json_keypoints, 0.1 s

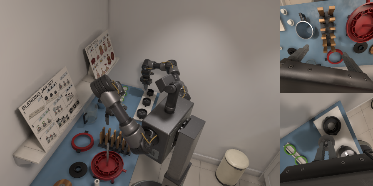R 539 -587 117, 1 -17 -98, -100 -4 -1, 13. L 411 80 271, 0 0 -100, 0 100 0, 110. Base. Camera -281 976 1364, 39 -70 -60, -83 -55 10
{"right": {"points": [537.9, -566.2, 235.5, 555.7, -586.5, 117.4, 523.1, -587.7, 117.2]}, "left": {"points": [410.7, 79.5, 390.7, 410.6, 144.6, 270.7, 410.7, 14.6, 270.6]}, "base": [0.0, 0.0, 0.000]}

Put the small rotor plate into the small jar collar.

{"right": {"points": [520.8, -604.8, 235.0, 526.5, -628.1, 117.0, 506.9, -624.1, 117.0]}, "left": {"points": [410.9, 80.0, 390.5, 410.8, 145.1, 270.6, 410.9, 15.1, 270.5]}, "base": [0.3, 0.0, 0.000]}
